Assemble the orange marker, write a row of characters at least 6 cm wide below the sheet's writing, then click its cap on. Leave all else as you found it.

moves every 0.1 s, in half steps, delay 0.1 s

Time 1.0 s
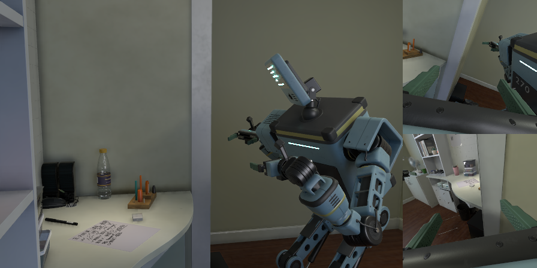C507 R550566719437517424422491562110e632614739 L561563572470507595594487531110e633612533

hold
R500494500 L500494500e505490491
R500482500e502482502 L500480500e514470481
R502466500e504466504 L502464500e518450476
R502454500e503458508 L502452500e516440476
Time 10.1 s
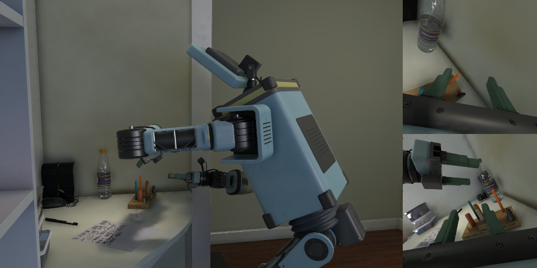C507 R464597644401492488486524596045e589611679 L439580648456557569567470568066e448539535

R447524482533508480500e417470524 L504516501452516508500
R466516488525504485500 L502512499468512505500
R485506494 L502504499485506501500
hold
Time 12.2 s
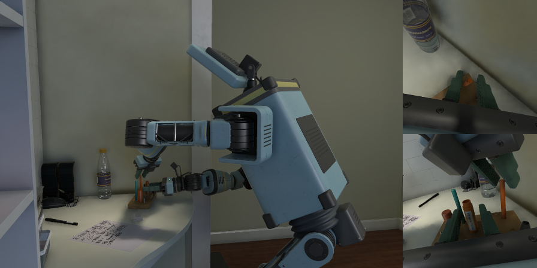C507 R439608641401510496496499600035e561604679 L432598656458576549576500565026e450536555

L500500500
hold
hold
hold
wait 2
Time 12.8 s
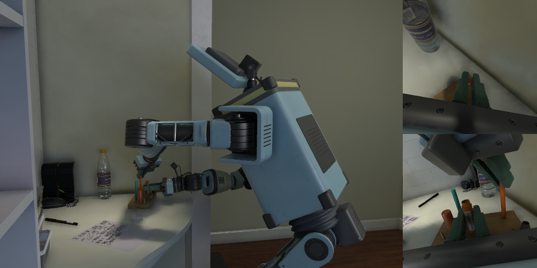C507 R439608641401510496496499600015e561604679 L432598656458576549576500565008e450536555

L500482500
L500464500
L502444495
L507434489
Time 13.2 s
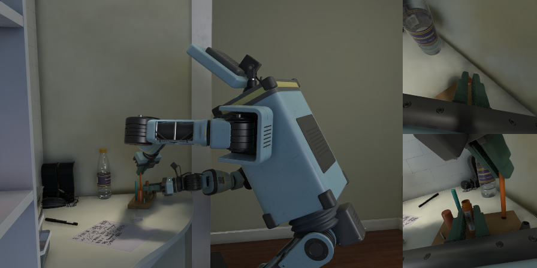C507 R439608641401510496496499600015e561604678 L432593656458576549576500565008e450534554

L511418482e498450475
L516414471e498446465
L527434455e498454452
L534462444
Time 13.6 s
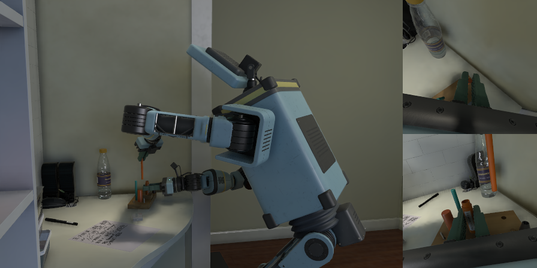C507 R439608641401510496496499600015e561604679 L435575651458576549576500565008e450524549

L529486450501500497500
L521502463
L514512478
L508516491
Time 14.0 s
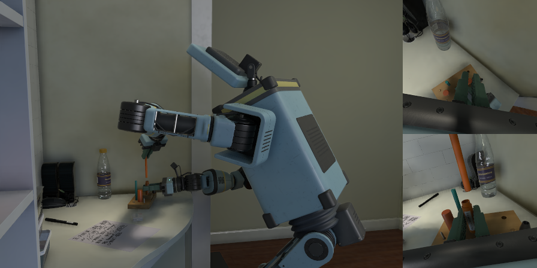C507 R439608641401510496496499600015e561604678 L441573641459576550576499565008e449521539

hold
L500504500
hold
hold
L499504498498500501500
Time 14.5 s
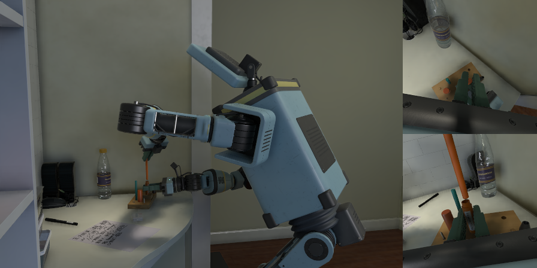C507 R439608641401510496496499600015e561604678 L442575640459576550576499565008e449522538

L499508498
L499512498
L499512498
hold
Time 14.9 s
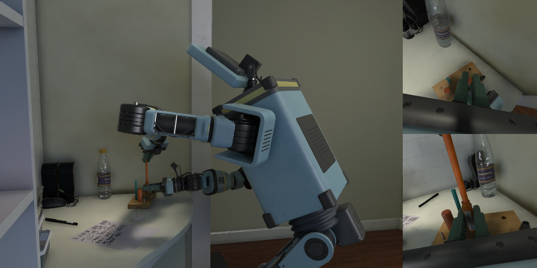C507 R439608641401510496496499600015e561604678 L442577640458577549576500565008e449522538

L500502500
hold
hold
L500518500
L500538500
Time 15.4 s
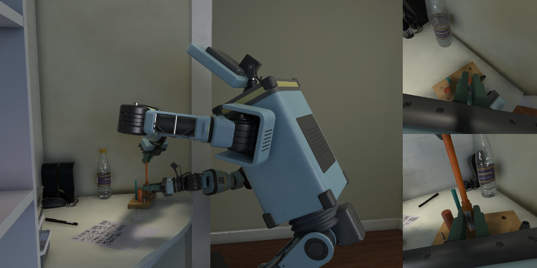C507 R439608641401510496496499600015e561604678 L442578640458576549576500565008e449523538

L500554500
L500560500
L500558500
L500552500
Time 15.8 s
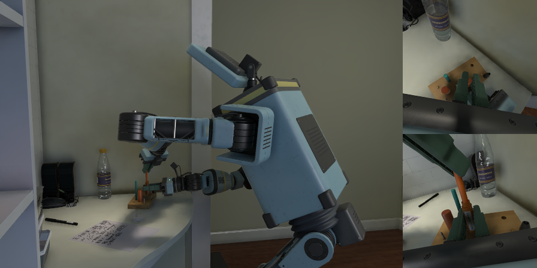C507 R439608641401510496496499600015e561604678 L442590640458577549576500565008e448529539

L500540500
L499526498
L499512498
hold
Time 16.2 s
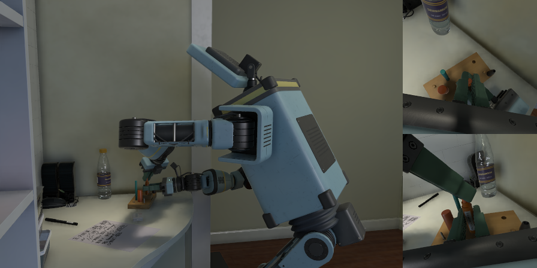C507 R439608641401510496496499600015e561603678 L442597640458576549576500565008e448535540

hold
L500502500498500501512
hold
hold
hold
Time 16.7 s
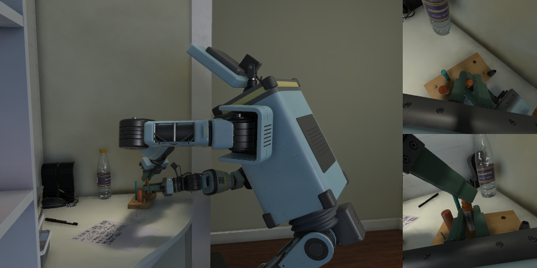C507 R439608641401510496496499600015e561604678 L441597640458577549576500565020e448535540

L499492498499492498500
L499478496496476493500e501478521
L499470503493456486503
L499472511490436478500
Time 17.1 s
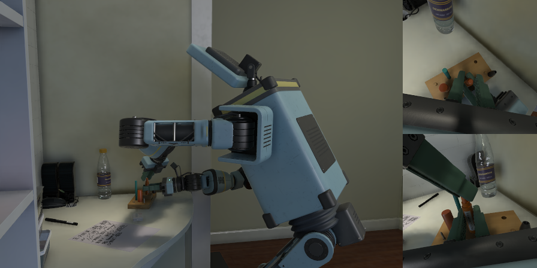C507 R439608641401510496496498600015e561604678 L441595639456578544570499571020e448533542

L504484518490422470500
L508492525490414465500
L512500528493412462500e527506592
L515506531498410463500
